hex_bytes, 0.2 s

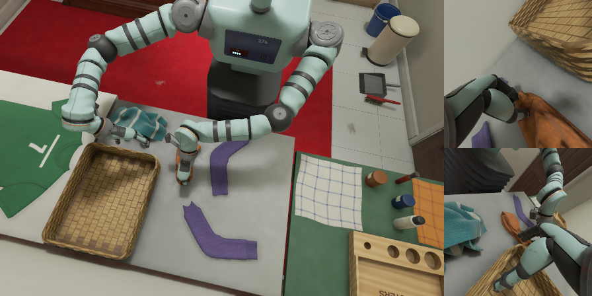R -261 767 367, 1 100 0, 100 -1 -3, 81, tips 12 -10 103, 18 89 104, 3 89 105. L -86 868 274, 0 100 0, 11 0 99, 3, tips 12 -26 105, 19 -42 106, 3 -41 106. Base. Camera 883, 6 91 42, 100 -6 0

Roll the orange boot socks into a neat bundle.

80080080080080080001A80080080080080080080080080080D84B762800800800FFF8127627C07ED8607CF80A8337DD800800800
